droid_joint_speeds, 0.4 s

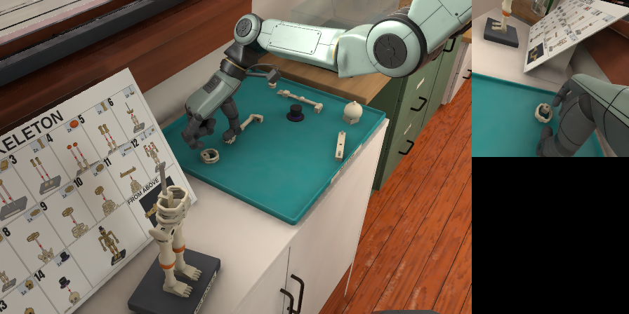R joints 14 25 56 38 -76 -79, 637 -9 35, -6 4 -100, 52 85 0, 29, tips 22 23 129, 22 90 130, 8 53 89, -13 48 80. Torso joints 748. Camera 165 718 694, 38 -68 -63, -87 -49 0

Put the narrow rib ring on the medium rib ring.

[-0.07, 0.06, -0.28, 0.04, 0.22, -0.09, 0.75, 0.000, 0.000, 0.000, 0.000, 0.000, 0.000, 0.000, 0.000, 0.000, 0.000, 0.000, 0.000, 0.000]
